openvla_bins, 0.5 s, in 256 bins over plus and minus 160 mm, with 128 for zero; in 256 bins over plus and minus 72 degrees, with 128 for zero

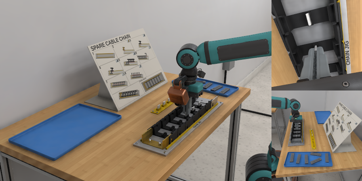R 202 80 1444, 2 93 37, 83 19 -52, 3. Camera 1504, -2 -93 -37

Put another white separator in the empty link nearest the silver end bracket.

128 132 129 128 128 128 0
